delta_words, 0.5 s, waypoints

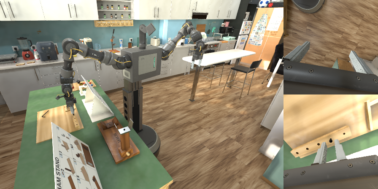R -560 703 991, 0 100 0, -34 0 94, 22. L 547 448 1423, 0 100 0, 78 0 62, 110. Base. Camera 1638, 0 48 88, 100 -1 0

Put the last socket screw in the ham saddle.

R right 1 down 21 away 1 L right 1 B500500500
